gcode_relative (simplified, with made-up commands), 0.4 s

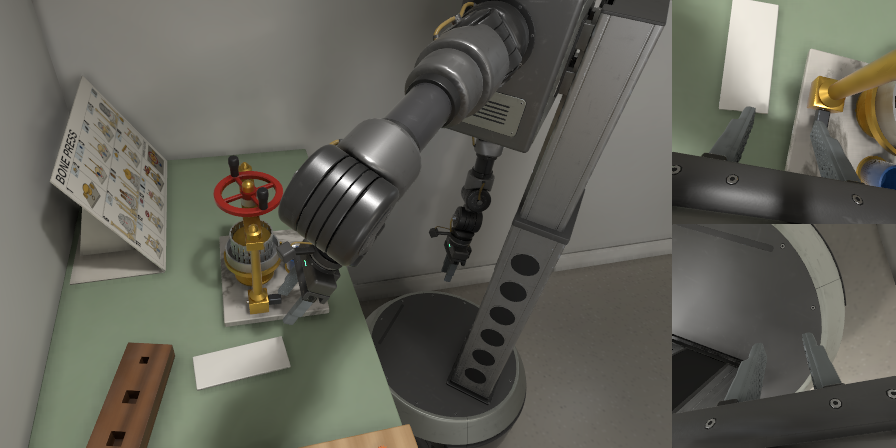R 82 -174 398, 3 24 -97, 47 -86 -19, 40. L 247 505 838, 37 33 -87, 67 -74 0, 60. Base. Camera -90 1000 1572, 34 -67 -66, -87 -49 6

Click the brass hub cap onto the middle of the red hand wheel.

T2 G91 G1 X-31.8 Y44.3 Z11.9
